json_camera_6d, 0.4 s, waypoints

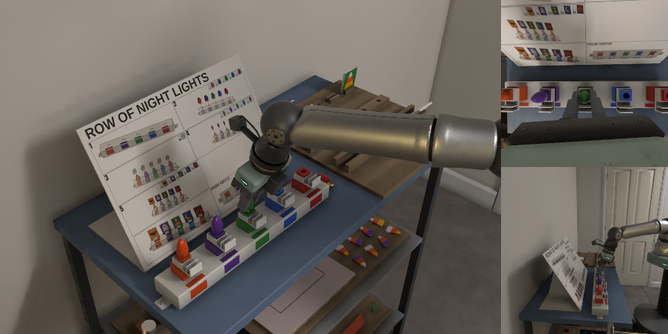R -4 66 1134, -26 62 74, 63 -47 62, 20. Base. Camera 1703, 0 -80 -61
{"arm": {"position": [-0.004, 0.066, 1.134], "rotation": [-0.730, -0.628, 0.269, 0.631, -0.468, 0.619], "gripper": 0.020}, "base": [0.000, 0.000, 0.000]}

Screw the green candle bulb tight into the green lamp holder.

{"arm": {"position": [-0.005, 0.068, 1.136], "rotation": [-0.311, -0.806, 0.504, 0.945, -0.204, 0.257], "gripper": 0.015}, "base": [0.000, 0.000, 0.000]}
